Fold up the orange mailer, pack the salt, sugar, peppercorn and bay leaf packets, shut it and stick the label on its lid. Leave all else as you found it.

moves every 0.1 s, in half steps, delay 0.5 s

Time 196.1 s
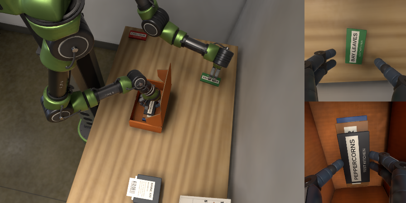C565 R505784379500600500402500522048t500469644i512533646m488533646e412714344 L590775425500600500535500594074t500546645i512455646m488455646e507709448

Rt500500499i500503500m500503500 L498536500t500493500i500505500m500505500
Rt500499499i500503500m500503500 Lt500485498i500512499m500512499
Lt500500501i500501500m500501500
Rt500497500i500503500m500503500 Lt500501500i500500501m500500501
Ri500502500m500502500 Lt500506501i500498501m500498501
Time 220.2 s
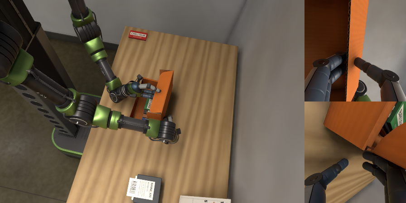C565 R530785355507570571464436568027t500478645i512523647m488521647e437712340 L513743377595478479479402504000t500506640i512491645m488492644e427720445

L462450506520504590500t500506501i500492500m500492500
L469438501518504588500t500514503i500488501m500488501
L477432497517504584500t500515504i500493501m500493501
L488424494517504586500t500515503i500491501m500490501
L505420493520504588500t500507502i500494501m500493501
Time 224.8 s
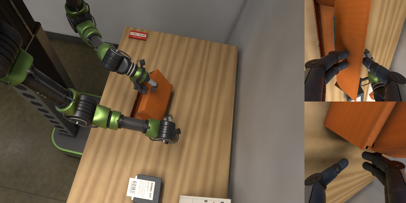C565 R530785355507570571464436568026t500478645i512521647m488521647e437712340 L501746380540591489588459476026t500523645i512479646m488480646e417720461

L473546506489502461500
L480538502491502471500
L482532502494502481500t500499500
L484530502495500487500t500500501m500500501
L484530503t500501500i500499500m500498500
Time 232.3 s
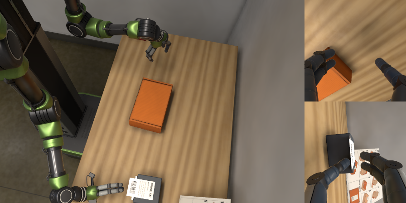C565 R472776275599503517503400501019t500481646i512518647m488518647e399721342 L513755438500600500585500553078t500549646i512453647m488453647e419721455

hold
hold
R500498502m500499500
Rt500504499i500496499m500496499
Rt500503500i500496500
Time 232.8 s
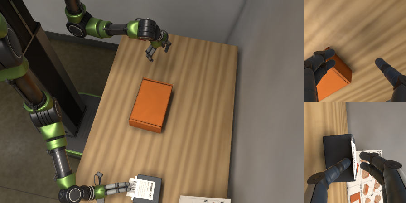C565 R480777276599503517503400501017t500482646i512517647m488516647e400721341 L513755438500600500585500553078t500549646i512453647m488453647e419721455

Rt500506498i500495498m500494498
Rt500515493i500488495m500488495
Rt500503499i500498499m500498499
Rt500507497i500494498m500495498
Rt500495503i500504502m500504502
Rt500507497i500495498m500494498
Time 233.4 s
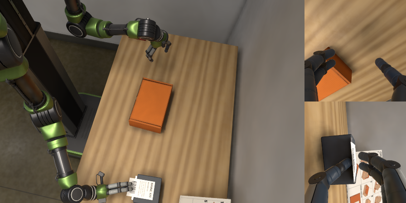C565 R481777276599503517503400501011t500485645i512514646m488513646e400721341 L513755438500600500585500553078t500549646i512453647m488453647e419721455

Rt500516491i500487494m500487494
Rt500523486i500481491m500481491
hold
hold
Rm500483491
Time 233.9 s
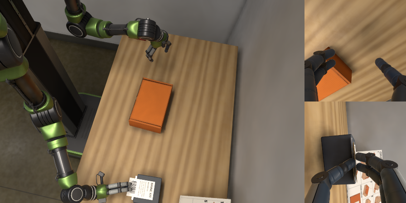C565 R481777276599503517503400501000t500491643i512509645m488508645e400721341 L513755438500600500585500553078t500549646i512453647m488453647e419721455

Ri500483491
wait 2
R494488501
R490478502
R482464504
R476456503
R473450506
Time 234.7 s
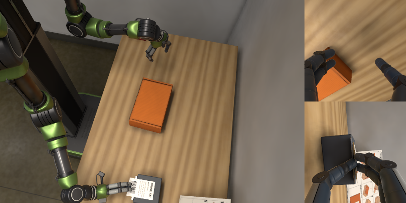C565 R481777277599503517503400501000t500494641i512506644m488505644e400721341 L513755438500600500585500553078t500549646i512453647m488453647e419721455

R468446505
R459442507
R447440510
R433438511
R429440512
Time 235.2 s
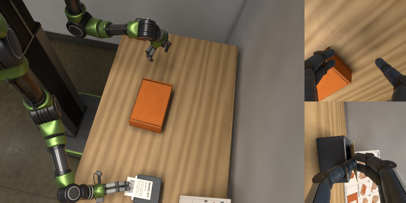C565 R479772277599503517503400501000t500495641i512506644m488505644e399721343 L513755438500600500585500553078t500549646i512453647m488453647e419721455

R447456510
R471476507
hold
hold
hold
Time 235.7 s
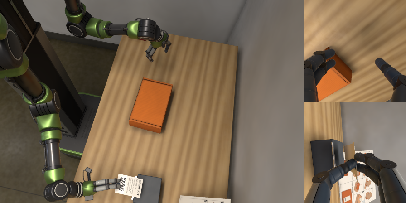C565 R469760278599504516504400501000t500495641i512506644m488505644e397721351 L513755438500600500585500553078t500549646i512453647m488453647e419721455

hold
R533480527501496512500 L501502475480472504500t500495500i500505500m500504500
R566462555501490524500 L503506448459442511500t500491500i500509500m500509500
R596448579501486533500 L506510427445420519500t500488500i500511500m500511500
R604446587502486536500 L507512423440412524500t500493499i500505499m500505499
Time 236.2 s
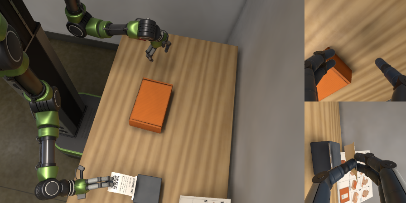C565 R464756279599503517503400501000t500495641i512506644m488505644e397720354 L513755438500600500585500553078t500549646i512453647m488453647e419721455

R603448592502486534500t500519489i500482491m500482491 L505512423439412530500t500498500i500502500m500502500
R600450597501488533500 L506510425440412534500t500492500i500508500m500508500
R591456603500490527500 L504510427440414542500t500488500i500512500m500512500
R584462608501492522500 L505510429442418550500t500488500i500512500m500512500
R571472617502494516500 L505510431443422558500t500488500i500512500m500512500
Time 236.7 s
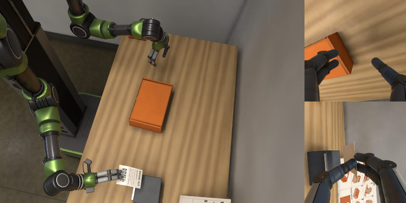C565 R474751287596516522516401500000t500495641i512506644m488505644e395720356 L514757429498598479564518574061t500540646i512461647m488461647e423721453

R561482624500498510500 L505510431445426564500t500493498i500506499m500506499
R545494629500500502500 L505510431444432570500t500483494i500513496m500513496
R534502632499504496500 L503512432445436574500t500496500i500505500m500505500
R518512633500508490500 L503512430446440578500
R505520634498510484500 L502510434448446577500t500502503i500500502m500501502
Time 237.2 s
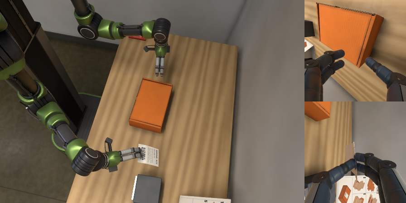C565 R494743308589535528536407502000t500494641i512506644m488505644e391720354 L515759413499579439503561579037t500527645i512473647m488473647e432720451

R494528630499512478500 L502506452462462558500t500498502i500503501m500503501
R488532628498514474500 Li500504500m500505500
R481536627498516472500 Lt500496500i500505500m500505500
R479538628498516472500 Lt500495500i500505500m500506500
R477540628498516472500 L498500498i500505500
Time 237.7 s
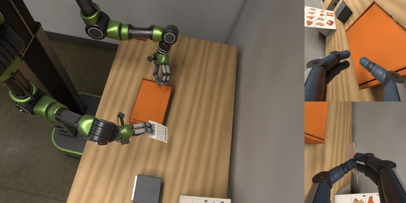C565 R502742334590536526537407501000t500494641i512506644m488505644e382719354 L517761398502550413439569539019t500518645i512482646m488482646e440719451

R479540626498514472500 Lt500493497i500505498m500505498
R479540617498512472500 Lt500499500i500502500m500501500
R482542602499510476500
R486542573500506482500m500482490
R489544543502504491500
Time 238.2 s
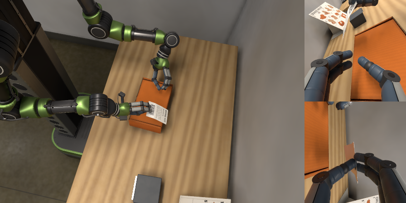C565 R501749360597520514521402500000t500494641i512506644m488505644e365715344 L517761393504539408423560521008t500513646i512487647m488488647e443718451

R492544518504502507500
R491544506507502523500 L497500497
R488540503512500544500 L493510477503504505500
R488536503516500562500 L488522456504508509500
R491530504521500573500 L484530440507512515500
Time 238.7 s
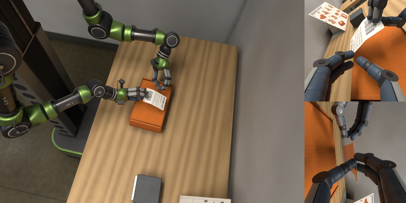C565 R498757380600504506504400501000t500494641i512506644m488505644e373716329 L517761393504539408423560522004t500511646i512490647m488490647e443718451

R493524506521498575500 L483534434507514515500
R495516505517498556500 L485536442507514515500
R497506505 L487536452507512511500
R497502503505498513500 L491534469
L493532485503504503500
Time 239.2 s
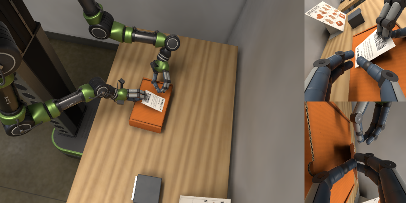C565 R496767381596528505528404494000t500494641i512506644m488505644e376717331 L516764389501540408421557524004t500511646i512490647m488490647e445718450

Rt500519490m500481489 L497526497
L500522500
L502518500
Rt500520489i500481490m500481489 Lt500503501
Lt500504501
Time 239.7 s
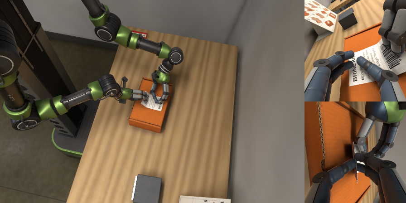C565 R495770382583554510555418486000t500494641i512506644m488505644e380719337 L514771378490544411419549533004t500511646i512490647m488490647e453715445

hold
Lt500505502m500501500
Lt500506502
hold
Lt500507503m500501500
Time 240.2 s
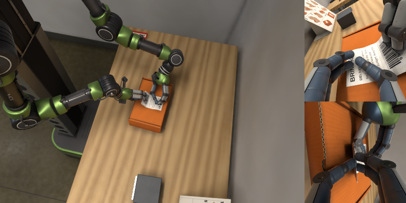C565 R495770382583554510555418486000t500494642i512506644m488505644e380719338 L513773378489543411419548534001t500508644i512490647m488489647e455714444

R498496500t500515493i500485492m500485492 L498514500
R500494500t500510496i500488494m500488494 L497514503t500508503
R502492500t500505498i500494497m500494497 L495514503502500500500
R502492500t500500499i500499500m500499500 Lt500509503m500502500
R502492500t500499499i500501500m500501500
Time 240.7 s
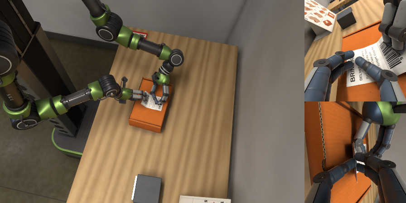C565 R495770382583554510555418486000t500494642i512506644m488505644e380719338 L514773378489543411419548534001t500508644i512490647m488490647e455714444

R502492502t500498499i500502500m500503500 Lt500510504
Ri500502500 Lt500511504
R497494503i500502500 Lm500502499
R493496504 Lt500512504
R489498505t500502499 Lt500513504m500503499
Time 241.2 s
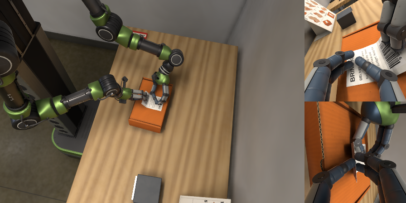C565 R495769382583555510556418486000t500492643i512507645m488505644e381719338 L513773378488544411419548534001t500508644i512490647m488489647e455714444

R487498505t500503499
R485498505t500504499 Lt500514504
R485498505t500505498
R483498506 Lt500514504
R480496504t500506497 Lt500514504
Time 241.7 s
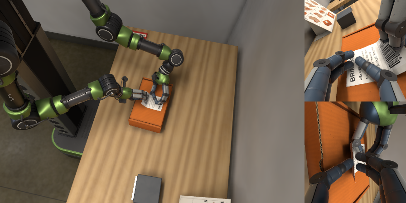C565 R495769382583555510555418486003t500488643i512509645m488508644e381719338 L513773378488544411419548534001t500508645i512490647m488489647e455714444

R475496506t500507497 Lt500514504
R469496507t500508496 Lt500514504
R463496508t500508495 Lt500514504
R465496508t500508495 Lm500499500
Rt500507495
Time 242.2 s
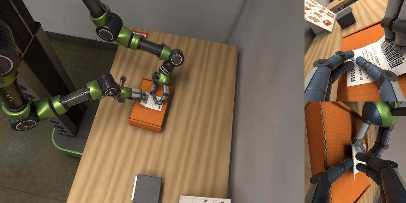C565 R493769382583554510555418486004t500488644i512509645m488508644e380718337 L514773378488544411419548534002t500510645i512490647m488490647e455714444

hold
Rt500501499i500502500m500502500
Rt500493504i500503501m500504501
Rt500491506i500504502m500505502
Rt500492505m500504502
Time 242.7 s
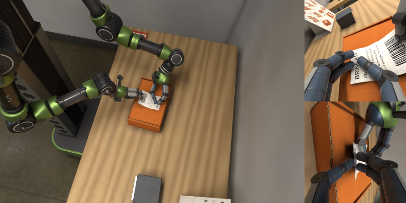C565 R490769384583554510555418486001t500490643i512509645m488508644e377718334 L513772379488544411419547535004t500512646i512490647m488492646e455714444

Rt500495502i500503501m500503501
Rt500497501
R504502499
hold
hold
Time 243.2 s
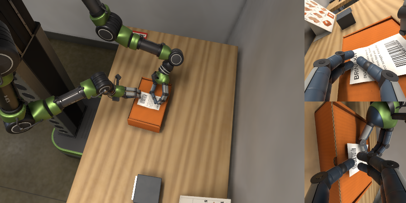C565 R487768384583554510555418486006t500489644i512512646m488512646e376717333 L513773379488543411419548534003t500511645i512490647m488491646e455714444

hold
hold
R493494471487496517500 L494510499
R487488441477492534500 L490506500
R482484420471490545500
